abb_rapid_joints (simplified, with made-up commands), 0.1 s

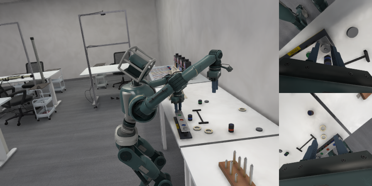R joints 137 31 -117 65 -54 106 65, 499 -245 328, 1 1 -100, -57 -82 -1, 49. L joints 91 28 -82 121 -85 97 -137, 335 59 79, 0 0 -100, 77 64 0, 35. Torso joints 320. Base. Camera 13 -1384 747, 2 95 -32, 99 -6 -11
T_ROB_R: MoveAbsJ [137.0,31.3,-116.9,65.5,-54.3,106.1,64.8], v10, fine, tool0;
T_ROB_R: g_MoveTo 48.6;
T_ROB_L: MoveAbsJ [90.7,27.9,-82.3,121.0,-85.1,96.7,-136.6], v10, fine, tool0;
T_ROB_L: g_MoveTo 35.0;
Set_torso [320.0];
Set_base [0.0,0.0,0.0];

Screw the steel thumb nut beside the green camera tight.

T_ROB_L: MoveAbsJ [90.7,28.0,-82.3,121.0,-85.2,96.8,-136.8], v10, fine, tool0;
T_ROB_L: g_MoveTo 39.1;
Set_base [-0.1,-0.1,0.0];
